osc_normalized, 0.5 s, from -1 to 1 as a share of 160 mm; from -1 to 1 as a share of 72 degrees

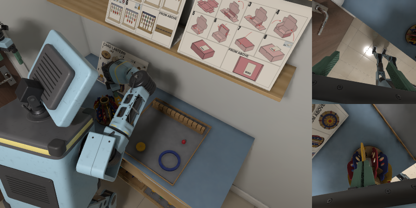R 527 -62 176, 1 0 -100, -78 -63 0, 3. L 377 414 463, 0 1 -100, 0 -100 -1, 110. Base. Camera -287 -538 1157, 63 17 -76, 26 -97 0

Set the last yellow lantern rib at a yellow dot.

[-0.009, 0.017, -0.026, 0.000, 0.000, 0.000, 1.00, 0.000, 0.000, 0.000, 0.000, 0.000, 0.000, -1.00, 0.000, 0.000, 0.000]
